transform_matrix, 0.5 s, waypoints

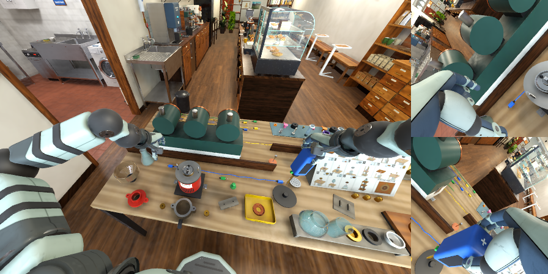R 471 -270 1196, 0 -1 -100, 100 1 0, 36, tips 6 11 103, 19 59 104, 6 60 104, -8 32 49. L 468 268 1111, -1 0 -100, -100 -1 1, 49, tips 13 2 105, 13 -81 106, 5 -37 62, -9 -34 55. Base. Head 10 45. Camera 135 13 1564, 69 12 -71, 17 -98 0
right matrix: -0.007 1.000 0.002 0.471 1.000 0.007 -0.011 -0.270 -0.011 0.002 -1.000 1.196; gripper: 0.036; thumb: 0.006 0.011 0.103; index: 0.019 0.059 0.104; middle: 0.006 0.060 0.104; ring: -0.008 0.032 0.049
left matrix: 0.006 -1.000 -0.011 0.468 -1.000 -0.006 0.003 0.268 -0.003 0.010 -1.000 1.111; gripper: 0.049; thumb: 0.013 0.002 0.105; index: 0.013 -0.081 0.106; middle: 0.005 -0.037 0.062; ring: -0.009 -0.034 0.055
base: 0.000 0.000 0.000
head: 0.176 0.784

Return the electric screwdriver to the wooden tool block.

right matrix: -0.007 1.000 0.002 0.470 1.000 0.007 -0.012 -0.270 -0.012 0.002 -1.000 1.197; gripper: 0.021; thumb: 0.012 0.042 0.095; index: 0.018 0.045 0.100; middle: 0.005 0.046 0.099; ring: -0.009 0.031 0.049
left matrix: 0.006 -1.000 -0.010 0.468 -1.000 -0.006 0.002 0.268 -0.002 0.010 -1.000 1.111; index: 0.013 -0.081 0.105
base: -0.017 0.032 -0.031
